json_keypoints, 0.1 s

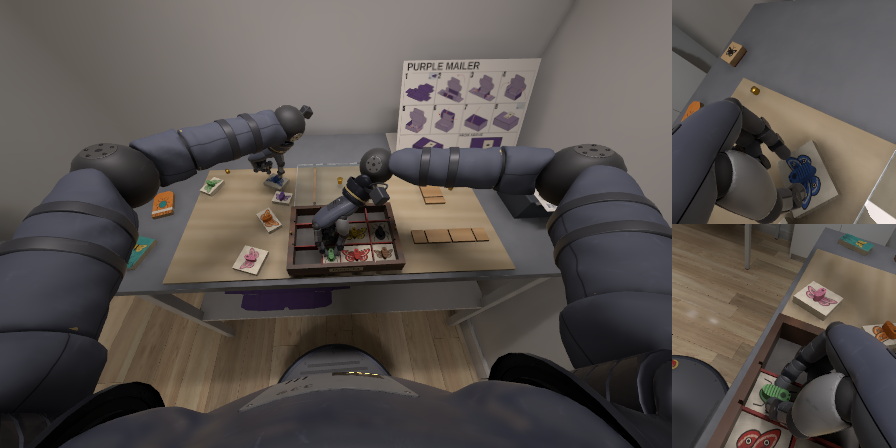R 383 -11 48, -44 0 -90, -2 100 1, 1, tips 16 36 124, 16 60 125, 7 44 67, -10 41 59, -22 41 54. L 663 151 57, 0 0 -100, -51 -86 0, 14, tips 15 -26 125, 15 -68 125, 7 -43 74, -10 -40 66, -21 -39 60. Base. Camera 123 -5 524, 58 -4 -81, -6 -100 0
{"right": {"points": [435.8, -10.0, 156.0, 383.4, -20.9, 48.1, 382.9, -0.2, 48.3], "thumb": [15.8, 35.8, 124.4], "index": [15.6, 59.5, 125.2], "middle": [6.6, 43.5, 66.6], "ring": [-10.2, 41.5, 59.3], "little": [-21.8, 40.6, 53.9]}, "left": {"points": [662.4, 151.2, 176.5, 654.0, 136.4, 56.5, 671.5, 166.0, 56.5], "thumb": [14.6, -26.1, 124.7], "index": [14.9, -67.9, 125.5], "middle": [6.5, -43.1, 74.2], "ring": [-9.8, -40.4, 65.9], "little": [-21.5, -38.7, 59.5]}, "base": [0.0, 0.0, 0.000]}

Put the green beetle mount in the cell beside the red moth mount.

{"right": {"points": [435.8, -10.0, 151.9, 383.5, -20.6, 44.0, 383.1, -0.6, 44.1], "thumb": [16.5, 40.6, 123.0], "index": [16.3, 54.9, 123.3], "middle": [6.5, 43.7, 66.1], "ring": [-10.3, 41.5, 59.2], "little": [-21.5, 40.6, 54.0]}, "left": {"points": [662.4, 151.1, 176.5, 654.1, 136.5, 56.5, 671.4, 165.9, 56.6], "thumb": [14.5, -26.3, 124.7], "index": [14.8, -68.0, 125.4], "middle": [6.5, -43.2, 74.4], "ring": [-9.8, -40.4, 66.1], "little": [-21.3, -38.7, 59.5]}}
